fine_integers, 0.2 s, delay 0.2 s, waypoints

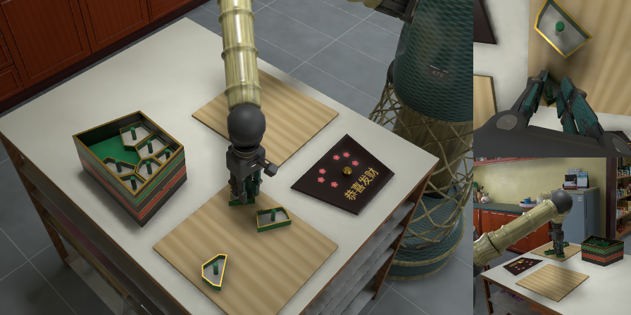R 800 -239 59, -1 0 -100, 96 -26 -1, 28. Base. Camera 1444 212 1049, -54 -40 -74, -60 80 0
80043,-23935,5935,-24954,-19036,123,2791,0,0,0

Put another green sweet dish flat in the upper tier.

80031,-23956,5945,-24879,-19146,120,99,-70,2,2
